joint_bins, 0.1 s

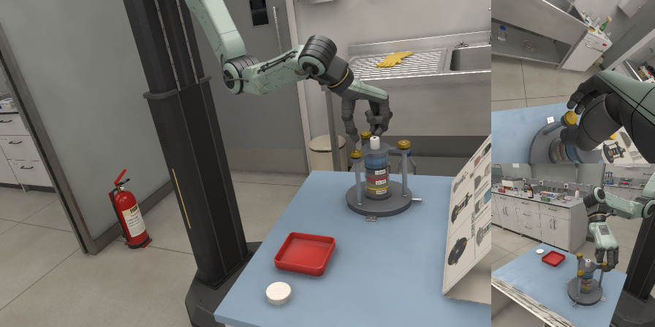R joints 16 23 85 36 -96 -69, 635 -31 167, 0 0 -100, 50 87 0, 40, tips 19 27 148, 30 86 150, 8 86 149, -14 49 78. Torso joints 825. Base. Camera 1067 -914 562, -65 65 -40, 75 64 -19

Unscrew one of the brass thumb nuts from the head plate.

126 127 131 128 128 130 89 128 128 128 128 128 128 128 128 128 128 128 128 128 128 128 128
